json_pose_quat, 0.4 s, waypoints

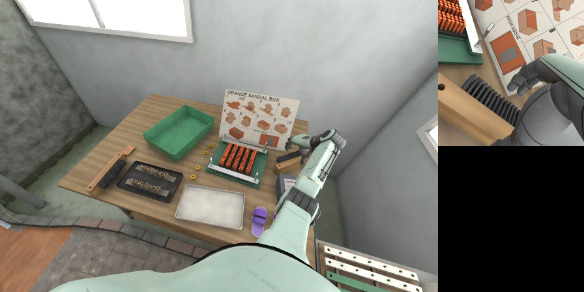R 817 -44 83, 8 -7 -99, 65 76 0, 93, tips 19 1 148, 31 110 150, 8 116 150, -14 49 79. Base. Head 28 48. Camera 100 37 813, 59 31 -74, 47 -88 0
{"arm": {"position": [0.817, -0.044, 0.083], "rotation": [0.051, 0.349, 0.936, -0.020], "gripper": 0.093, "thumb": [0.019, 0.001, 0.148], "index": [0.031, 0.110, 0.150], "middle": [0.008, 0.116, 0.150], "ring": [-0.014, 0.049, 0.079]}, "base": [0.000, 0.000, 0.000], "head": [0.488, 0.837]}

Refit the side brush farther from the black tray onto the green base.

{"arm": {"position": [0.817, -0.044, 0.045], "rotation": [0.048, 0.349, 0.936, -0.017], "gripper": 0.091, "middle": [0.008, 0.110, 0.150]}}
